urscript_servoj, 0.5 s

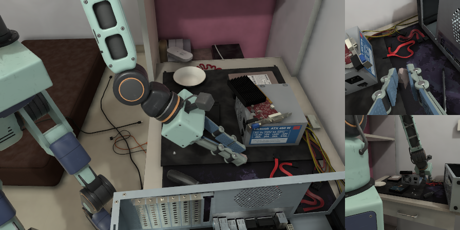R joints -50 50 -19 118 164 37 25, 537 357 84, 59 46 -66, 61 -79 0, 21. Torso joints 331. Camera 719 16 573, -53 47 -70, 70 71 -6
servoj([-0.8810, 0.8772, -0.3358, 2.0522, 2.8544, 0.6426, 0.4314])
rq_move(216)
set_torso([0.331])

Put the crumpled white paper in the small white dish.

servoj([-1.0078, 0.7626, -0.2956, 2.2033, 2.7817, 0.6880, 0.3598])
rq_move(226)
